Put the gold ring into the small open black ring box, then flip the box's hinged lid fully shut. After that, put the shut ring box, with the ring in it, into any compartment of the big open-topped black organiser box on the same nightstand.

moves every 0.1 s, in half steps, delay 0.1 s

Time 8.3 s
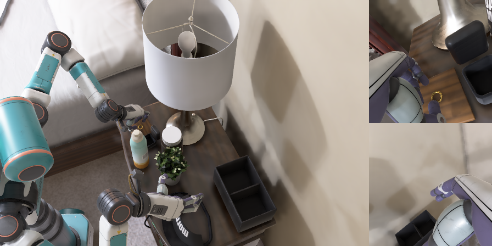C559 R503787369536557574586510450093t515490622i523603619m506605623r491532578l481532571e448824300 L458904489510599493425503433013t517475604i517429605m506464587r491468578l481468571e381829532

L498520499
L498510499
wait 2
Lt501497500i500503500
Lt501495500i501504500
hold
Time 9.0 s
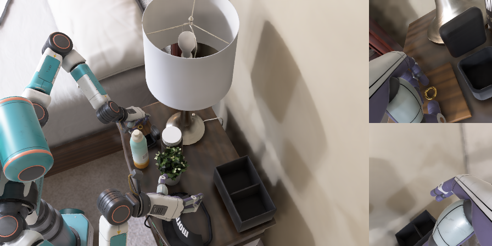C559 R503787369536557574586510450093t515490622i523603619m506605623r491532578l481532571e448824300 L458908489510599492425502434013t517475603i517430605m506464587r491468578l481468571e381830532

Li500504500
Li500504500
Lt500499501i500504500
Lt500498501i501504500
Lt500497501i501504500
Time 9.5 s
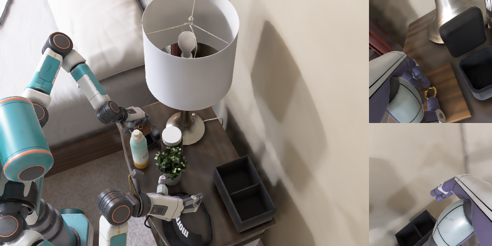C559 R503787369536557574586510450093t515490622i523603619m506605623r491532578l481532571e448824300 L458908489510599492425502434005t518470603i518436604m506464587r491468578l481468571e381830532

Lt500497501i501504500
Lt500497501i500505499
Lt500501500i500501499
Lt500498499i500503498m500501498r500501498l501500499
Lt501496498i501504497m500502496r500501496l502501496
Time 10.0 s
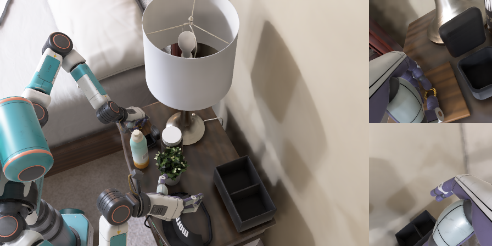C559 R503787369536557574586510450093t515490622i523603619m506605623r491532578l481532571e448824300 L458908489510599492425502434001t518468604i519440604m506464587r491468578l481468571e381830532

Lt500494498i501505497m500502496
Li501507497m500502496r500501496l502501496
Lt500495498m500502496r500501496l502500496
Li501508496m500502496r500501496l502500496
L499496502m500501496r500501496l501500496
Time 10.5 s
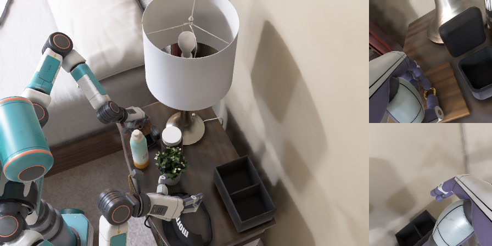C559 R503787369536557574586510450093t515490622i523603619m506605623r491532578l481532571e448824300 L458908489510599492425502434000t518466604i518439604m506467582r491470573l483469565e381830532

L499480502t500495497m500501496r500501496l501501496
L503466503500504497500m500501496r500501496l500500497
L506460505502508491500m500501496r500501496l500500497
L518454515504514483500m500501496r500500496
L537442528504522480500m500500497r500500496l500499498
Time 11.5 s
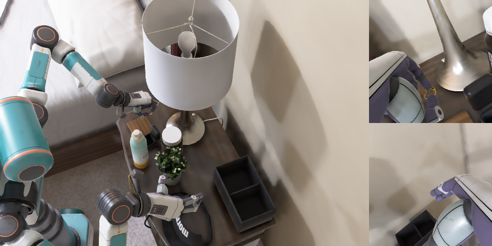C559 R503787369536557574586510450093t515490622i523603619m506605623r491532578l481532571e448824300 L471885492533594491415525453000t518466604i518439604m507468571r492471565l483469556e371822533

L487532422504496470500
L485542430503494474500e570558491
L485546440502494478500e571560484
L488542456502496486500
L491538477501498493500
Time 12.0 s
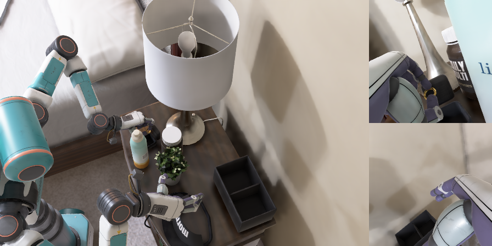C559 R503787369536557574586510450093t515490622i523603619m506605623r491532578l481532571e448824300 L469893473556583496427547451000t518466604i518439605m507467570r492471564l483469556e387835530

L496524492
L500510497
hold
hold
hold
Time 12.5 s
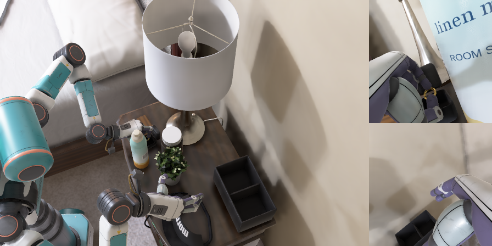C559 R504787369536557574586510450093t515490622i523603619m506605623r491532578l481532571e448824300 L468899470559581496429550451000t518466604i518439605m507467570r492471564l483469556e391841529

Lt500497498i501504498r500500499
Lt501500500i500501500r500500501l501500500
Lt500501500i500499500r499500500l500500499
Lr500500499l499500500
Lt500502500i500498500r500500499l500500501
Lt500503500i500496500m500500504r500500503l500500502
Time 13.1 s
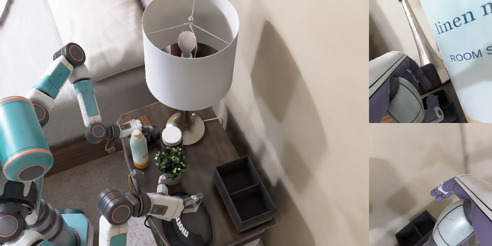C559 R504787369536557574586510450093t515490622i523603619m506605623r491532578l481532571e448824300 L468899470559581496429550451000t518467604i518438605m507467570r492472564l482469556e391841529

Lt500505501i499494501m500498509r500501505l500500508
Lt500504500r500498509l500500510
Li499498500m500497509l500499510
Lr500499504
Lm500499503r499499503
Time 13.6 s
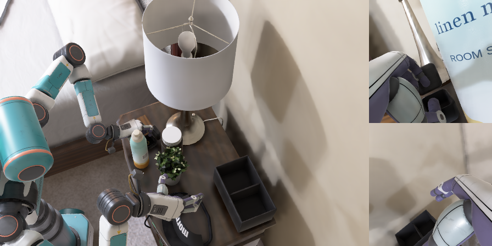C559 R504787369536557574586510450093t515490622i523603619m506605623r491532578l481532571e448824300 L468898470559581496429550451008t518472604i517432605m507465580r492470574l482469566e391841529

Lm500499503r499499503l500499502
Ll500499502
hold
Lm499500502
L499492502t499503500i499497500l500500501
L499476502498506499500t499506501i499494500m500500502
L499466504496514499500
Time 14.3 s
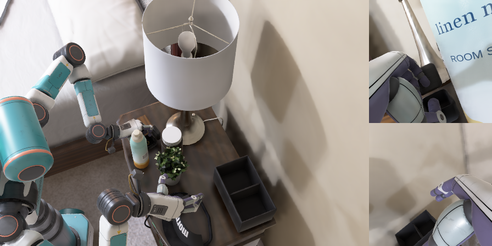C559 R504787369536557574586510450093t515490622i523603619m506605623r491532578l481532571e448824300 L468898470559581496429550451009t518473604i517432605m506464585r491469578l482468569e391840529

L501468508492524501500l501500501
L505470512489530504500t500501500
L509466518486530507500
L515468526484522513500
L521472531485508521500
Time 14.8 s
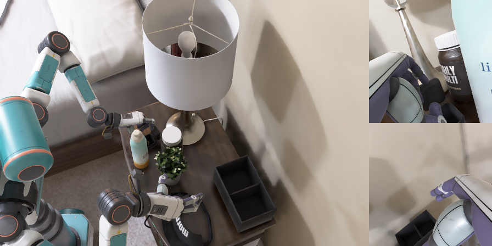C559 R504787369536557574586510450093t515490622i523603619m506605623r491532578l481532571e448824300 L469889472554581478418544464017t517478605i517427605m507464586r491469578l482468570e376828532

L525480529488496527500
L522490521491486529500
L514500514493484528500
L508504509494488526500
L505510504495494519500
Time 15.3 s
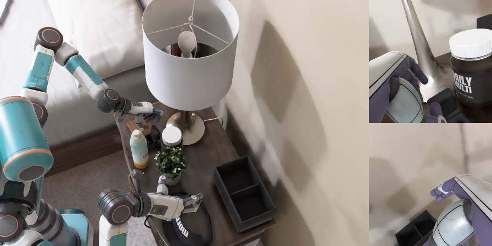C559 R504787369536557574586510450093t515490622i523603619m506605623r491532578l481532571e448824300 L474886479535589470412520457017t517478605i517427605m507464586r491469578l482468570e375824533

L501520498498498509500
L501528496
L501530496499500502500
L500522497
L500510497
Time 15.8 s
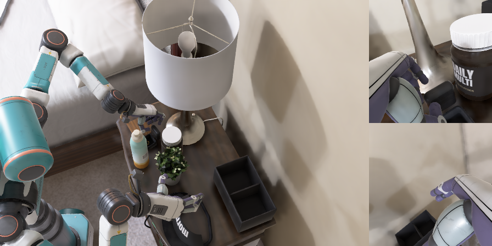C559 R504787369536557574586510450093t515490622i523603619m506605623r491532578l481532571e448824300 L475891478527591468412511454017t517478605i517427605m507464586r491469578l482468570e379826532

hold
hold
hold
Lt500496499i500503500
Lt500493499i501507500
Lt500490499i501510499
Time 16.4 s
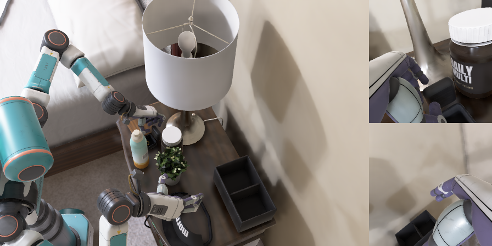C559 R504787369536557574586510450093t515490622i523603619m506605623r491532578l481532571e448824300 L475893478527591468412510454015t517476604i517428605m507464586r491469578l482468570e379827532

Lt500491500
Lt500500499i500501499m500500499r500500499
Lt501499498i501503498m500501496r500501496l501501497
Lt501498497i501505497m500502496l502501496
Lt501495498i501506498m500502496r500501496
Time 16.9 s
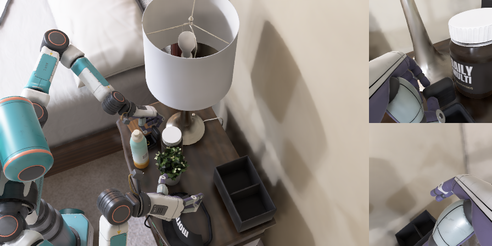C559 R504787369536557574586510450093t515490622i523603619m506605623r491532578l481532571e448824300 L475893478527591468412510454004t518470603i518436604m507464584r491469576l482468568e379827532

L498498499504500495500t500494498i501506498m500502496r500501496l502500496
L495496496510504488500m500501496r500501496l501501496
L492494494514506480500t500493498m500501496r500501496l501501496
L491494492516508474500m500501496r500501496l501501496
L489496491519508471500i501506498m500501496r500501496
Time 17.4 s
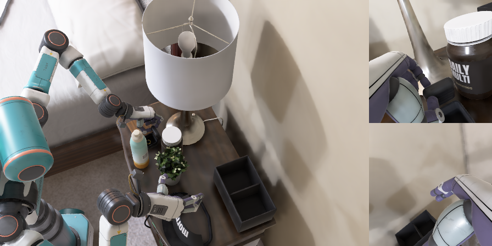C559 R504787369536557574586510450093t515490622i523603619m506605623r491532578l481532571e448824300 L474892477536590474412524458001t518468604i519437604m507467578r491471571l483470562e378827532

L489498491520508470500m500501496r500501496l500500498
L489500491519508469500m500501496r500501496l500499498
L489500491517510470500
L489502491516508472500t501494496m500500497r500500496l500499499
L492502494512506476500
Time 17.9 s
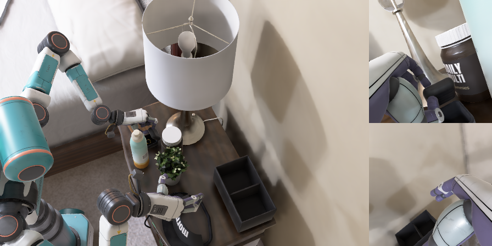C559 R504787369536557574586510450093t515490622i523603619m506605623r491532578l481532571e448824300 L472891476559579485421554472000t517468604i519437604m507468572r492472567l483469558e378829532

L495502496508504484500
L497500497504502493500
L498500499
hold
hold
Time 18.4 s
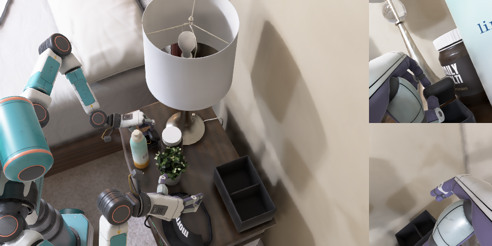C559 R504787369536557574586510450093t515490622i523603619m506605623r491532578l481532571e448824300 L471892475566574487426563476000t518468604i519437604m507468571r492472565l483469557e379831532

L500498500t500497498i500503499
Lt499500500i500499500r500500501
Lt500501500r500500501
Lr500500499
Lt500502500i500499500r500500499
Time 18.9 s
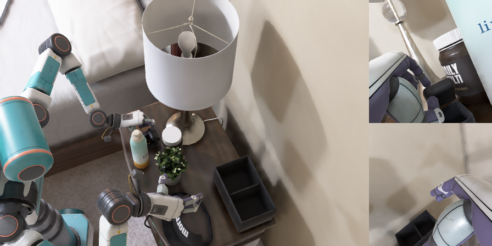C559 R504787369536557574586510450093t515490622i523603619m506605623r491532578l481532571e448824300 L471892475566574487426563476002t518469604i519436605m507468571r492472566l483469557e379831532

Lt500502500
Lt499506500i499495500m500500501r500500501
Lt500506500i499494500m500499508r500500503l499499504
Lt500504500m500498509r500498508l499500506
Lm500498509l500499510
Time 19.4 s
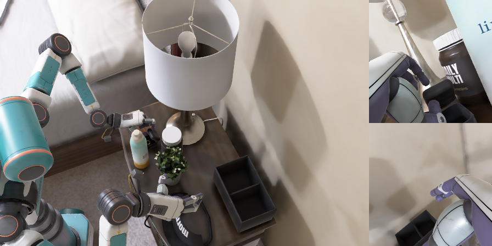C559 R504787369536557574586510450093t515490622i523603619m506605623r491532578l481532571e448824300 L471892475566574487426563476011t517475604i518430605m507468575r492472568l482469559e379831532

L494500498505506504500m499497508r499498507l500499509
L485504496511516509500m499498507r499498505l500499507
L480506496515522513500l500499502
L478508498518522515500m500499502l500500502
L480510496518522515500m500499501
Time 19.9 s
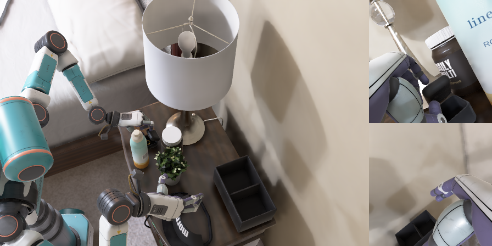C559 R503787369536557574586510450093t515490622i523603619m506605623r491532578l481532571e448824300 L468893474559580487419558491014t518476604i518429605m506465586r491469578l482468569e375828532

L481512495516524516500
L484514494517524517500
L487516497518524515500
L488518498514518512500
L491516498
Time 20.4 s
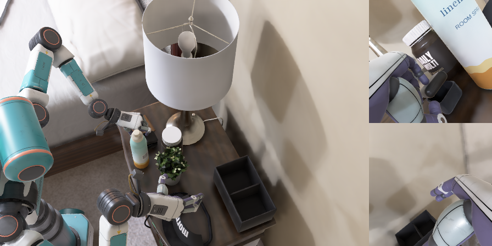C559 R504787369536557574586510450093t515490622i523603619m506605623r491532578l481532571e448824300 L463898473544589490413545518014t518476604i518429605m506464587r491468578l482468570e371824533

L494516498
L496518499
L498522499i500502501
L498526499i500503502
L497528500
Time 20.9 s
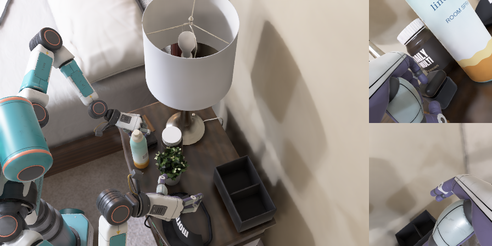C559 R503787369537557574586510450093t515490622i523603619m506605623r491532578l481532571e448824300 L462900473545589490413546520015t518476604i517427603m506464587r491468578l482468570e372824533

Li500503503
L499524502500500506500i500504504
hold
hold
R493510518494498498500t500504500i500497501m500497500 L499506502i500505504
R480520536485496496500t500507500i500494502m500493500 L499484504502500507500i500505504
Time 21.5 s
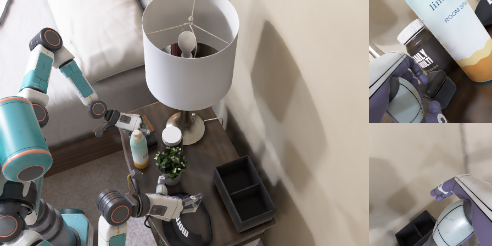C559 R503787369537557574586510450093t515490622i523603619m506605623r491532578l481532571e448824300 L462900473545588490414547521015t518476604i517428604m506464587r491468578l482468570e372825533

R468532554478492495500t500510500i500491503m500490500 L506460521504506508500
R456540568472488493500t500504501i501500500m500498500 L511438540505510507500i500501500e456458497
R451546577471484488500t500516501i500494502m500492501r500499497l501500498e508480515 L511440564509508505500i500498498e453456494
R452548582471480488500t500502500i500498501m500498500r500499500l501500500e510480516 L512458586512504505500
R452550582472478490500t500501500e517488533 L508472596i500498498
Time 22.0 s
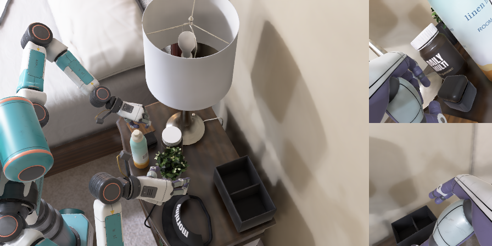C559 R494797384535569563590493458081t515501623i524597621m506597623r491531578l481532570e451822304 L464889481540591492413541527013t518476604i517431607m506464587r491468578l482468570e364817532

R455550585474476491500t501513499i500491502m500491500r500500498l501500499 L506480599502500504500
R457546586475474489500t500499499i500499500m500500499r500501500l500500501 L503484596499500504500
R457546586478472489500t500509499i500495501m500494500r500500498l501500499 L501490587495502503500
R457544589479472490500t499491499i500504499m500504499r500500501l500500502 L500494565492502501500
R455542591482470490500m500503500e519500558 L500496544493502502500
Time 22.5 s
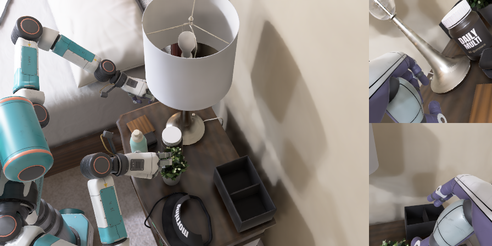C559 R482811407529580552596476483067t515509622i524590623m506591623r491531577l482532570e457821317 L466884507536593492412537529014t518476604i517429605m506464587r491468578l482468570e359807530

R455538591482468490500t500492500e517494558 L498498522
R460538589482470490500 L498498506
R460536592484470492500l501501500
R459534593484470494500
R459534593484472494500
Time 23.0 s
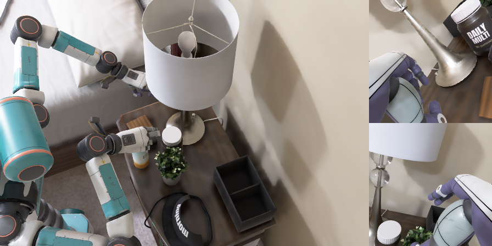C559 R470822433523587544593467516077t515502622i524593622m506594623r491531578l481532571e462821335 L465883513535593489412537529014t518476604i517429605m506464587r491468578l482468570e359806530

R459536593484472492500e504494574
R461540593482474493500e500492575
R465544591482476493500e495494577
R468550588481480495500e490480578
R472558583480486493500e483450577
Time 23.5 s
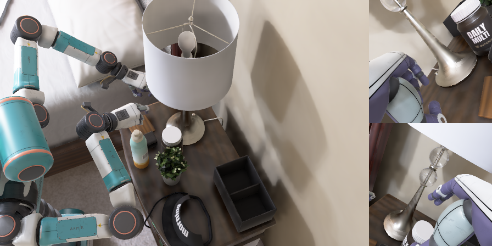C559 R460833458518592534584467544077t515502622i524593622m506594623r491531578l482532570e462819357 L465883513535593489412537529014t518476604i517429605m506464587r491468578l482468570e359806530

R480572574478494492500e476440579
R493586562475500492500e474466578
R507594542474506491500e474504578
R515598526475512489500e480542564
R522602511478516489500e483578554
